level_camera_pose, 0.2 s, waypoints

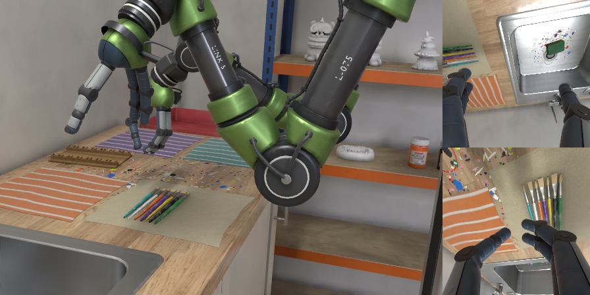R -155 304 1091, -18 97 -14, 87 9 -49, 16, tips 0 -17 145, 12 16 147, -12 15 146. L -164 176 773, -24 97 7, -50 -6 -86, 126, tips 0 75 145, 12 -74 147, -12 -74 147. Base. Camera 1330, 1 27 96, 100 -5 0
R461576523482597486587509451016t500500500i500500500m500500500 L459544443476597507450494414126t500500500i500500500m500500500 B500500500

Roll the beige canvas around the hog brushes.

R463574529488599497590510457016
